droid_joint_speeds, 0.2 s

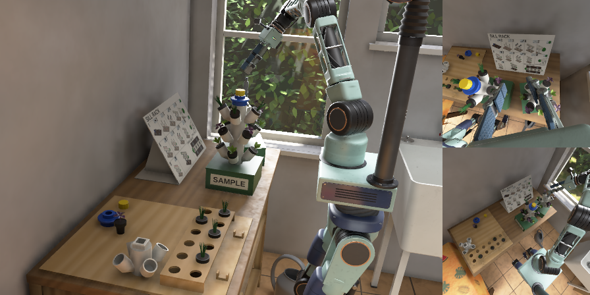R joints 45 30 -28 73 49 85 -100, 434 -419 439, 53 23 -82, 41 -91 1, 54. Torso joints 438. Base. Camera 131 1395 790, 20 -91 -36, -97 -23 5

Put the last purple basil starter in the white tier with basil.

[-0.41, -0.41, 0.10, 0.53, -0.16, -0.27, 0.10, 0.61, 0.000, 0.000, 0.000, 0.00]
